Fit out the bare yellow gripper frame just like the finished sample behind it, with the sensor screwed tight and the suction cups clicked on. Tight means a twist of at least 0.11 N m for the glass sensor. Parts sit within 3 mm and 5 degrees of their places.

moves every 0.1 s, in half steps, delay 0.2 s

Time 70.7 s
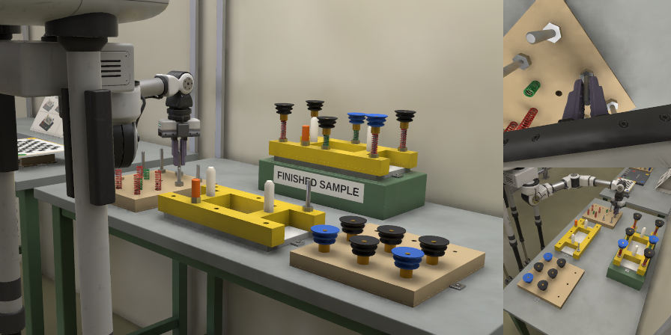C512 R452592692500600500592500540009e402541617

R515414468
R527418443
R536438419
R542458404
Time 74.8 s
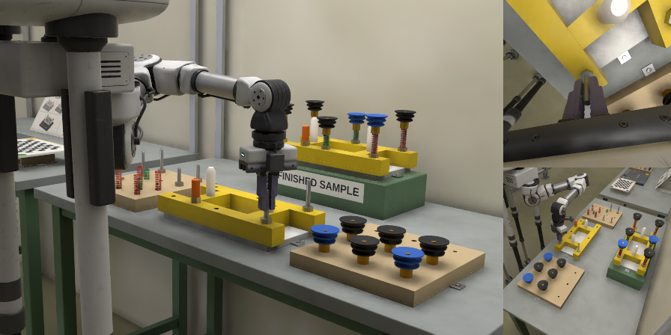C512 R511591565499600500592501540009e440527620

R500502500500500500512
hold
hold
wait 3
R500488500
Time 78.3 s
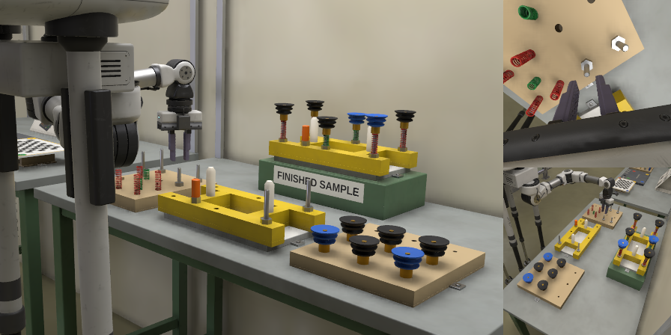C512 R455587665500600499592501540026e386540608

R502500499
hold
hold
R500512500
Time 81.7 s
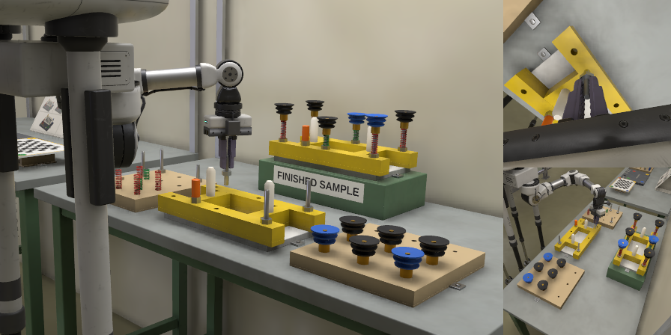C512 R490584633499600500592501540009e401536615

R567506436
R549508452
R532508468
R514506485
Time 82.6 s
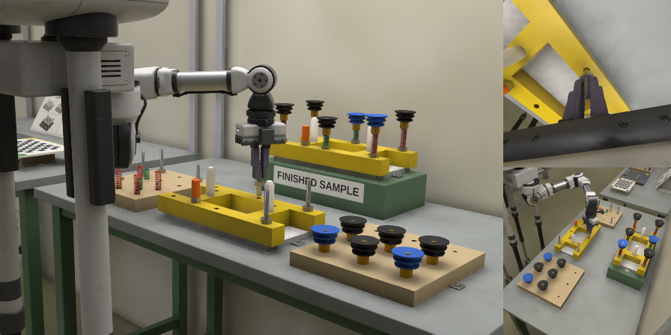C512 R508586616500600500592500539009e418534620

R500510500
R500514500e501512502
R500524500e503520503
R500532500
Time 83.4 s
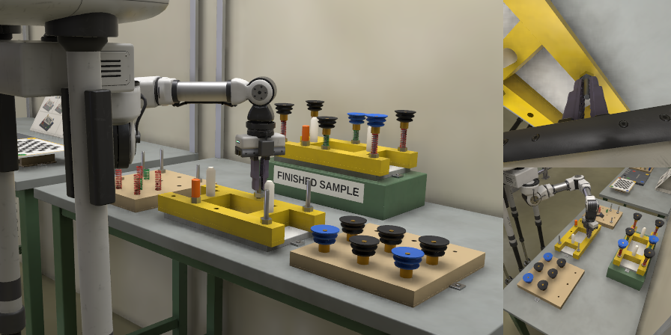C512 R508594616500600500592500540009e418539621

R500502500500500500512
hold
hold
hold
R500498500
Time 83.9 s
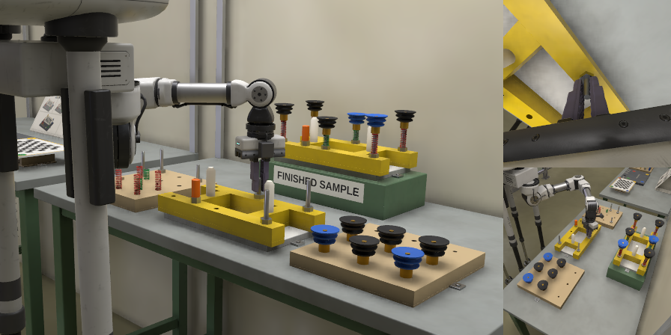C512 R508594616500600500592500540021e418539621

R500480500
R499460503500500500505
R497448505
R490448516
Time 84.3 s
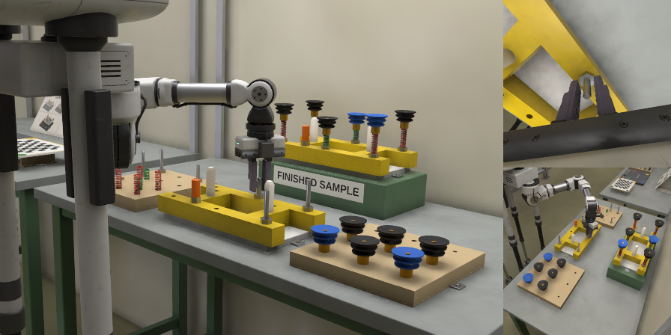C512 R508591616500600500592500540026e418537621

R472462543
R452482573
R440494592
R437498597
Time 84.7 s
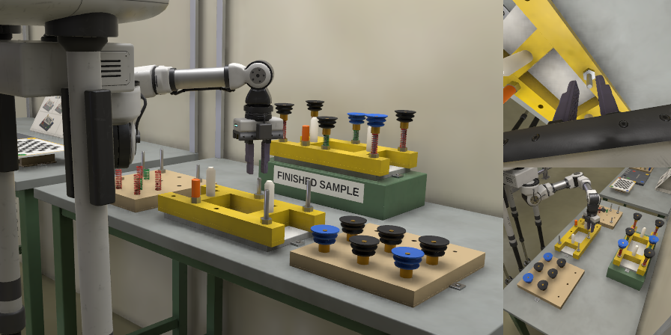C512 R504582622500600500592500540026e413534619

R436500599
R436500599
R436500599
R435500597
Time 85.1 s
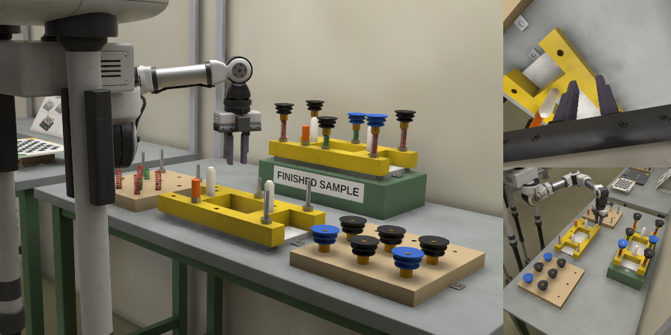C512 R492582640500600499592500540026e406535617

R435502597
R437506597
R442514591
R449524580
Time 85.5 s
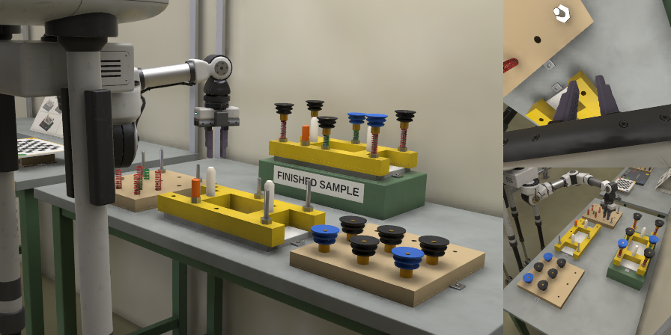C512 R478582660500600499592500540026e401537616

R464528556
R481528532
R494516513
R499506504
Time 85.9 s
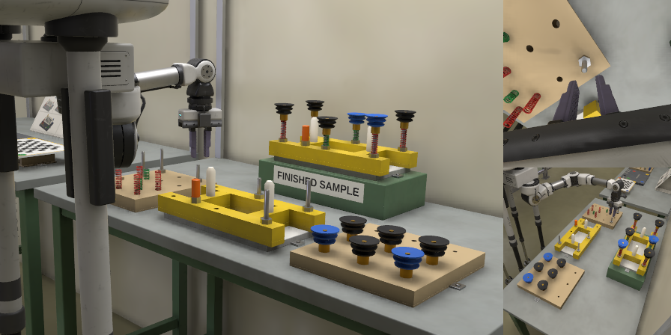C512 R467587677500600499592500540026e401540616

hold
hold
R500512500
R499526498
R499540498
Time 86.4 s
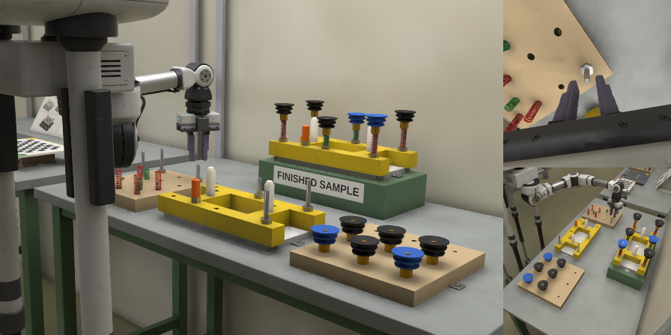C512 R466588678500600500592500540026e401540616

R500546500
R500540500
R500528500
R500514500
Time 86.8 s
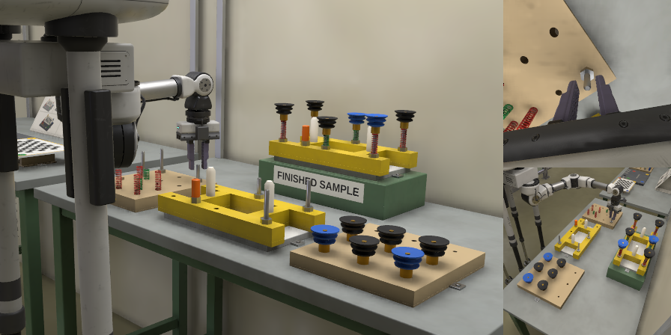C512 R466595678500600500592500540026e401544616

R500504500
hold
R500500500501500502474
hold
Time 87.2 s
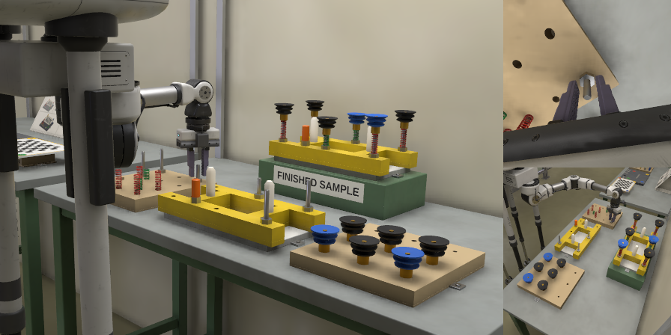C512 R466599678500600500592500540026e401546616

hold
hold
hold
hold
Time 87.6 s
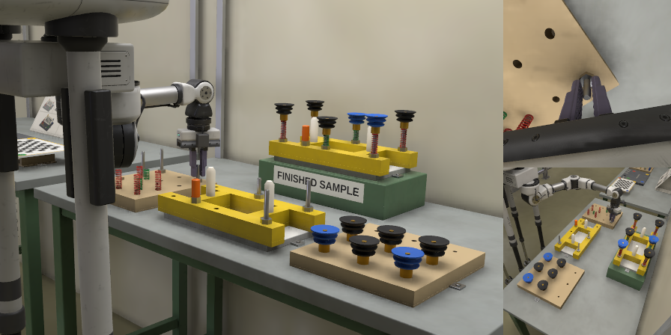C512 R466599678499600500592501540010e401545616

R500488500
R500470500
R500450500
R501434496
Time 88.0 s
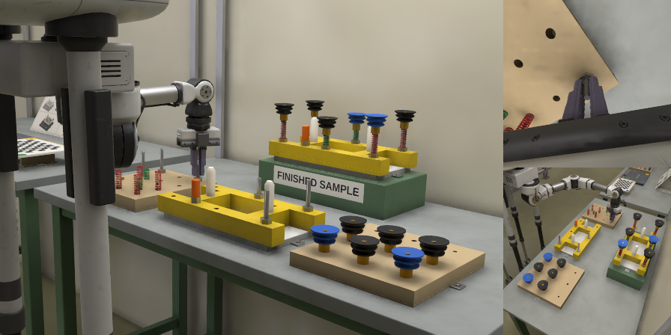C512 R466598678499600500592501540009e401545616

R503418484
R508410466
R511412444
R515426424e475444477
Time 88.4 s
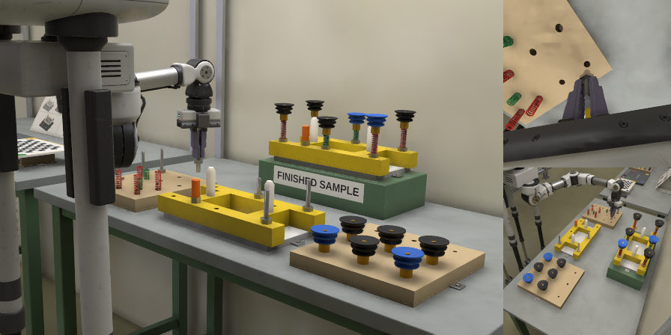C512 R467583676499600500592501540009e401538616

R517448406e470448474
R519470397497500499500e469466477
R519484393
R521492390
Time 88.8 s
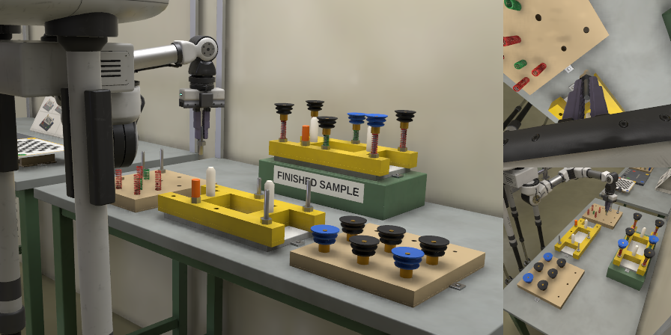C512 R470569659499600501592501540009e397527612

R522494387
R520494388
R520494388
R521494390
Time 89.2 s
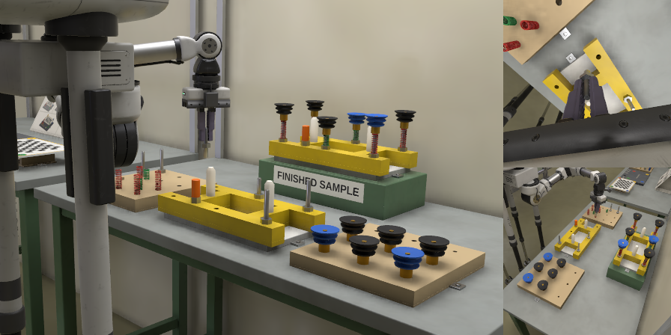C512 R475568636499600500592500540009e391524608

R522498389498502501500
R522504389e513498506
R521518392
R519540399
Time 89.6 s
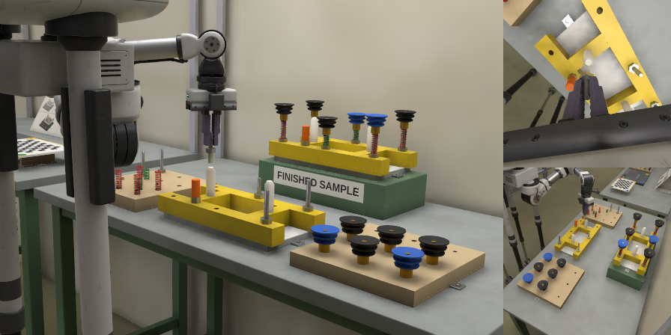C512 R479567614499600500592501539009e390520606

R516558415
R511572437
R508570461
R504554482
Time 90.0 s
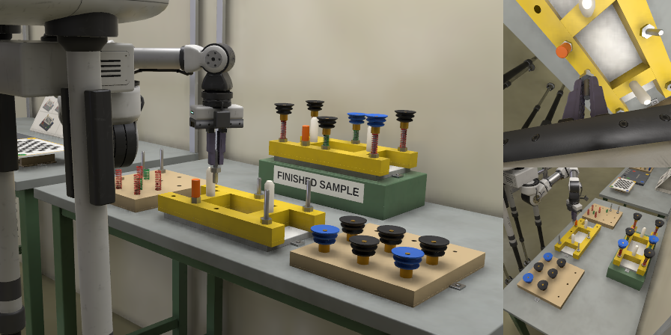C512 R483576594499600500592501539009e394521608

R502532493
hold
hold
R500500500
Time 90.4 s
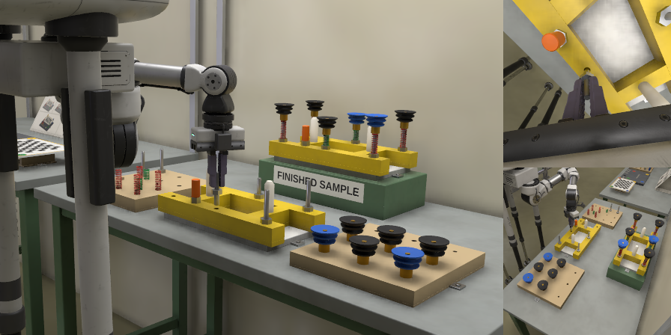C512 R484586591499600499592501539009e396525610

hold
R500502500
R500504500502498499500
R500508500
R500510500
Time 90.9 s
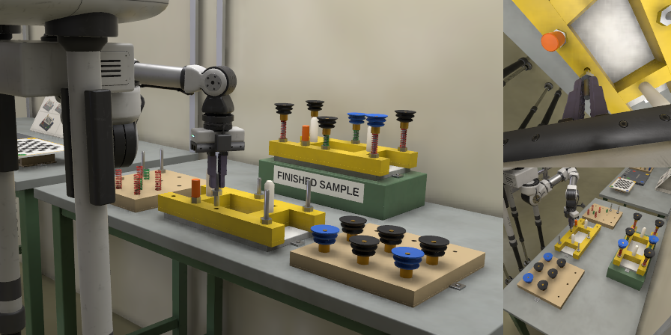C512 R484586591499600499592501539009e396525611

R500518500
R500528500
R500532500
R500526500
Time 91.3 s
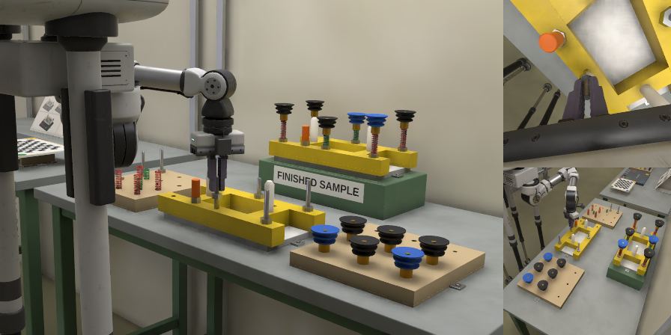C512 R484588591499600500592501540009e396526611

R500516500
hold
hold
R500500500500500500512
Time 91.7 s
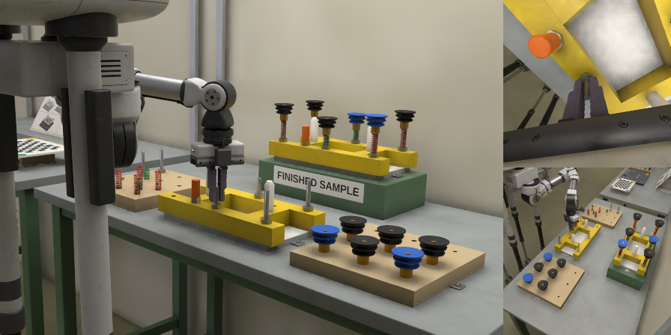C512 R484594591499600500592501540009e397528612

hold
hold
hold
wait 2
R500498500
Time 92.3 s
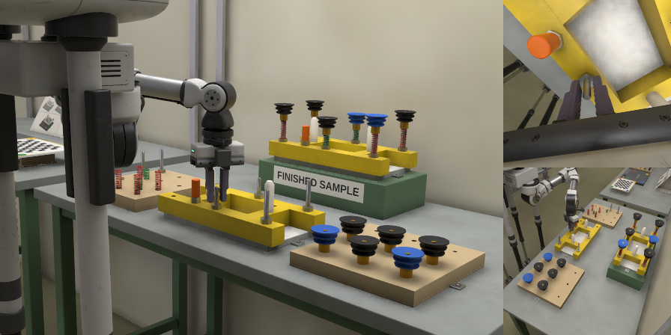C512 R484594591499600500592501540021e397528612

R500482500
R500462500500500500505
R499446503
R496442508
R482450533
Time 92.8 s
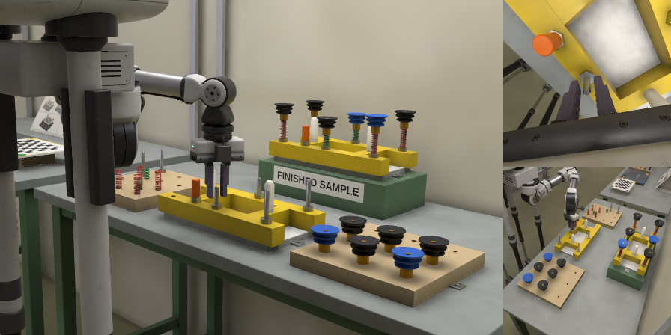C512 R484589591499600500592501540021e396525611

R466462564
R453476587
R447488595
R446496598
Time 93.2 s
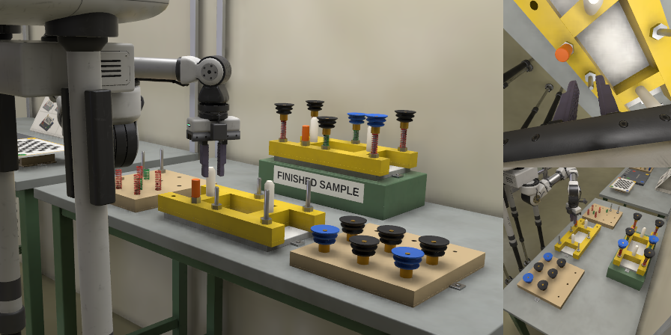C512 R480580598499600500592500540026e391524607

R447500600
R445502600
R445502600
R445502600
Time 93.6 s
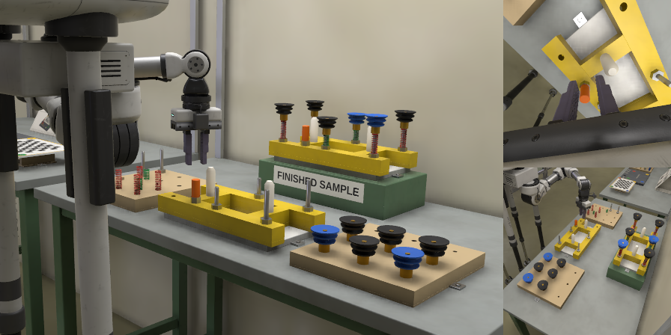C512 R467578620500600499592500540026e379531601

R445502600
R446502598
R447502600
R447502600
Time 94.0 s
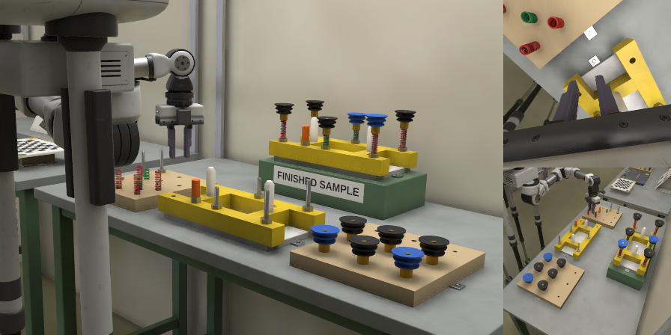C512 R457578638500600499592500540026e376533600

R447502600
R447502600
R447502602
R447504602
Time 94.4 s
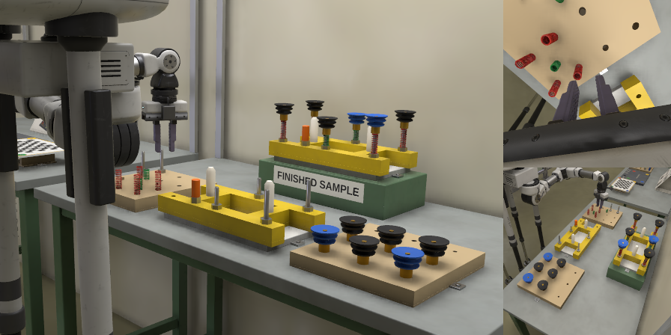C512 R443578661500600499592500540026e378535602

R449506599
R452510592
R458514583
R469516561
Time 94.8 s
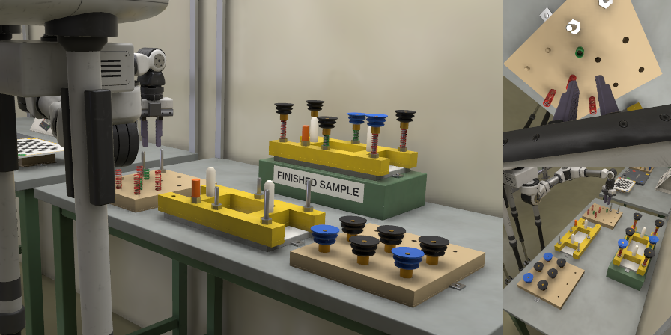C512 R433579679500600499592500540026e383536606

R481516538501500502500
R494510519
hold
hold
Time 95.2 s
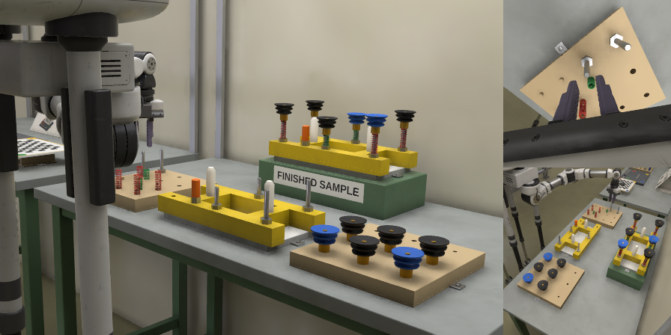C512 R425582692500600499592501540026e391537611

R500500500
R500502500
R500514500
R500530500
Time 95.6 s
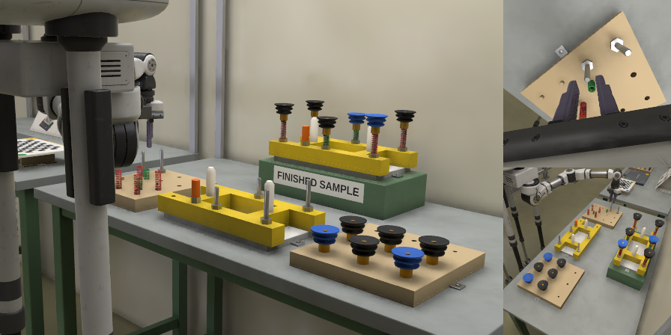C512 R426583693500600500592501540026e391537611

R500548500
R500556500
R500548500
R502534499
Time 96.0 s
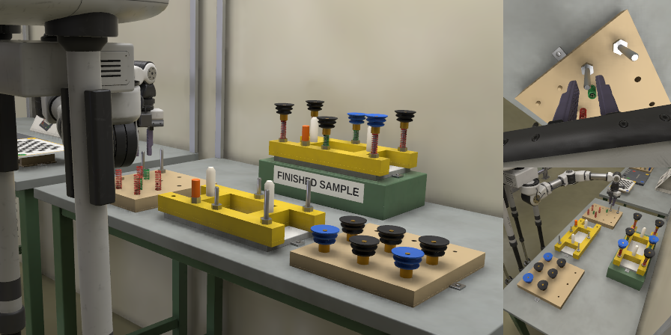C512 R425591693499600499592501540026e390542611

R502518499
hold
hold
R500500500500500500474
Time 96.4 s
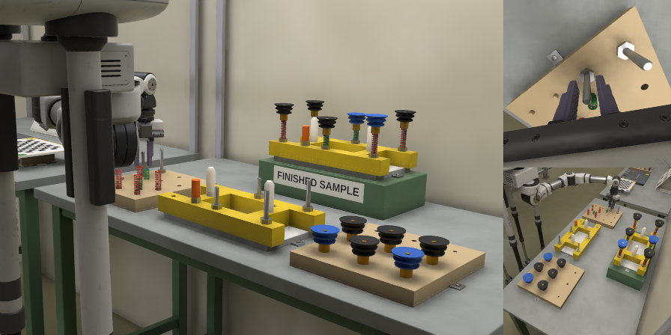C512 R426596693500600500592501540026e389544611

hold
hold
hold
hold
hold
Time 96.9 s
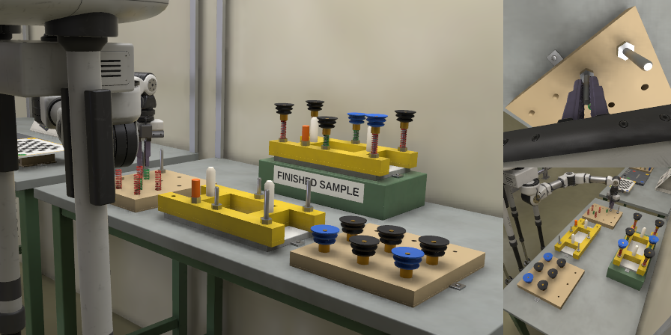C512 R426596693500600500592501540009e389544611

R500496500
R500480500
R500458500
R505440496
R515432487
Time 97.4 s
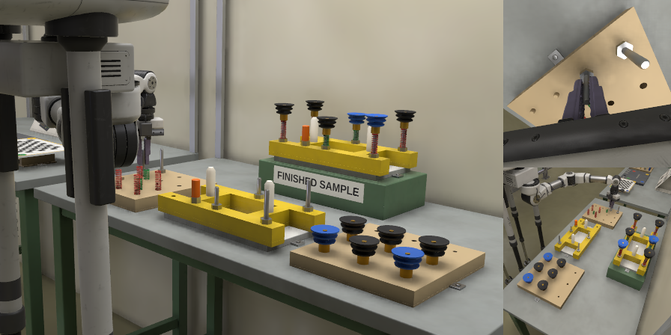C512 R426594693500600500592501540009e390543611

R539438464
R562452439
R577472426
R581488421
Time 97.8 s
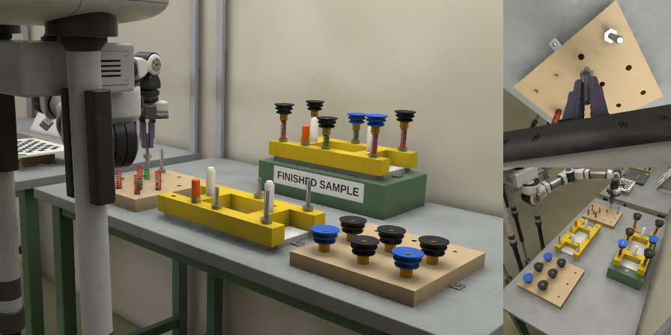C512 R433580686499600500592501540009e389535609

R583500420
R585504419499502498500
R585504419
R585504419
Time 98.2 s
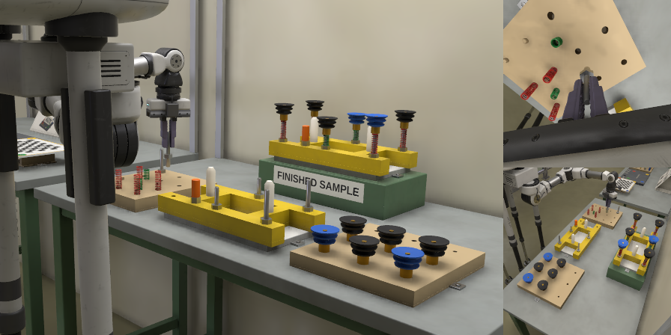C512 R451579670499600500592501539009e387534608

R585504419
R583506420
R576510424
R570512433
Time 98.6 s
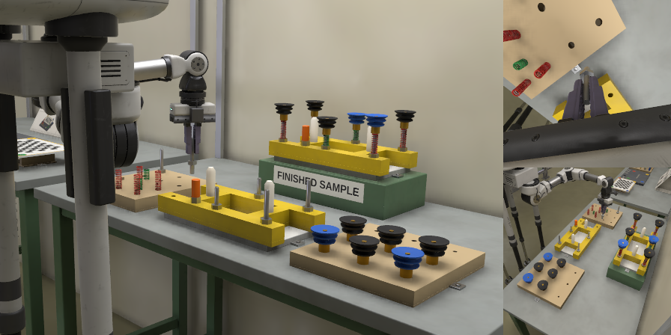C512 R466580655499600500592500539009e389534609

R553512451
R534510468
R514506485
hold
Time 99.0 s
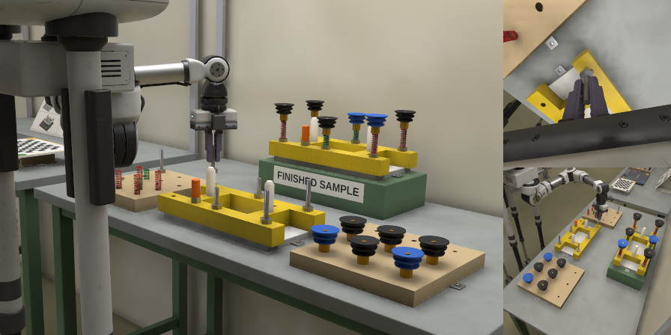C512 R479582643499600500592501539009e395533612

R500500500
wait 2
R500504500
R500508500500498500500
R502510499
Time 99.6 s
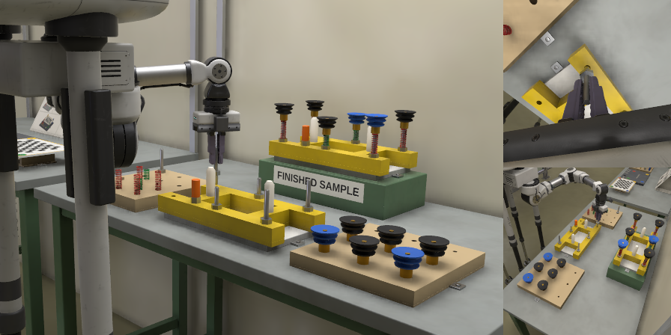C512 R480583642500600500592500539009e396533613

R500514500
R500524500
R500530500
R500528500
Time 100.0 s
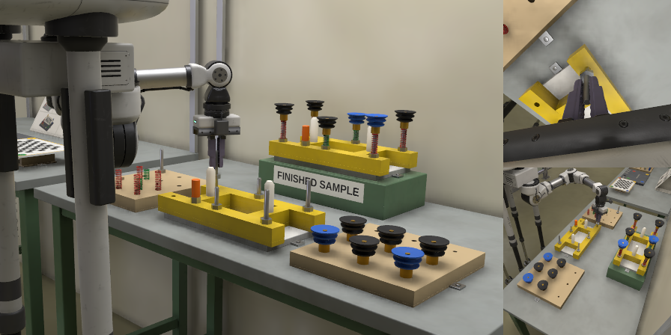C512 R481586642500600500592500540009e396534613

R500522500
R500512500
hold
hold
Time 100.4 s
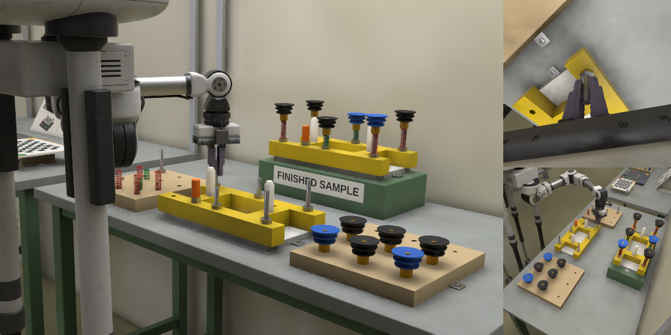C512 R481591642500600500592500540009e395537613

R500504500500500500512
hold
hold
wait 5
R500488500
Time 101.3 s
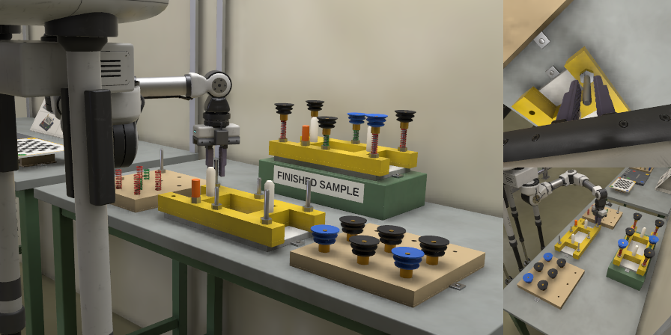C512 R481591642500600500592500540021e395537613

R500470500
R500452500
R500440500
R491444511500500500505
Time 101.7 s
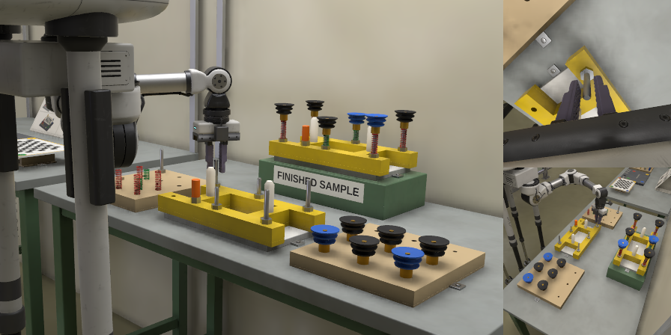C512 R481587642500600500592500540021e395536613

R477460533
R463478559
R450490580
R441496589
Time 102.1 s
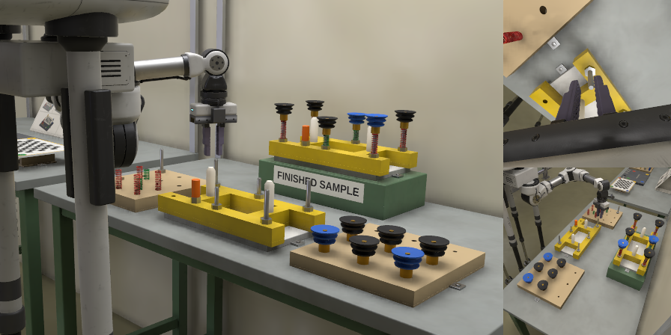C512 R477577646500600500592500540026e395531612

R436498593
R437500595
R438500594
R438502594
